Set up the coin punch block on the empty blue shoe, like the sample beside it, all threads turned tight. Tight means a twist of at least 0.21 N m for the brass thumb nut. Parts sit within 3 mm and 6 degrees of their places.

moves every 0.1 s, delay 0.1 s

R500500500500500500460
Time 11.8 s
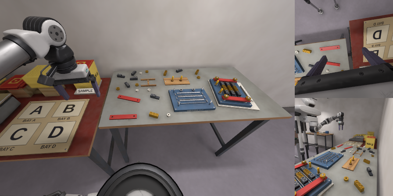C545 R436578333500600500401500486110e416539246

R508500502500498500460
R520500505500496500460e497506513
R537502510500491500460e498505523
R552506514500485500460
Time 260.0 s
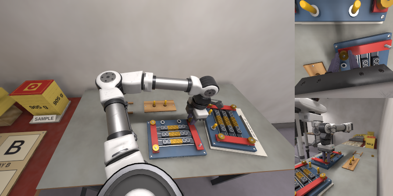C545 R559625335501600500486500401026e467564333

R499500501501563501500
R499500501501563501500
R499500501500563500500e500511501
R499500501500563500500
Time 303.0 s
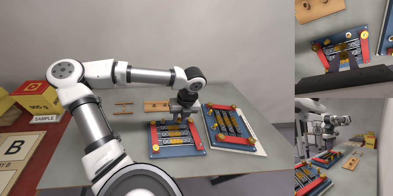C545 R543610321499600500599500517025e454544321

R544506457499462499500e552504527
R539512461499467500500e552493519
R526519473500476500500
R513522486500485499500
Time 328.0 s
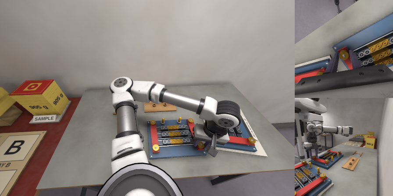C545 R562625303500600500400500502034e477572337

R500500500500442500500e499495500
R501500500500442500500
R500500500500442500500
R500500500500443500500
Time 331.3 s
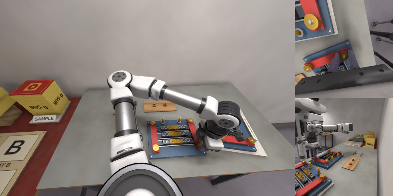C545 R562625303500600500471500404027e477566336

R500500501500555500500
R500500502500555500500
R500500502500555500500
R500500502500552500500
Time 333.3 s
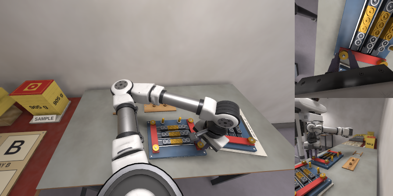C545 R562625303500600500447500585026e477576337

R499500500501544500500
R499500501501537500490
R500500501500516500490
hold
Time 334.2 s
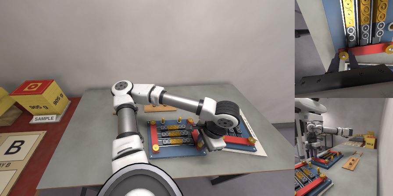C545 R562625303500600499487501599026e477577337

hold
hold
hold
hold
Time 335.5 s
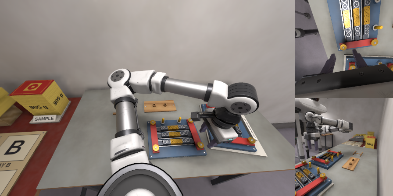C545 R562605303500600500487500599060e478563336

R499472500
R500486500
hold
hold
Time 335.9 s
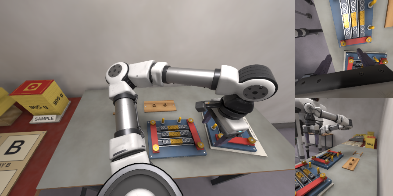C545 R562595303500600500487500599079e479556335

hold
hold
hold
hold
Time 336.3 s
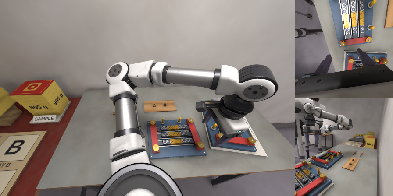C545 R562595303500600500487500599079e479556335

hold
hold
hold
hold
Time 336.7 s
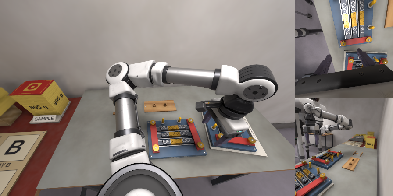C545 R562595303500600500487500599079e479556335

done
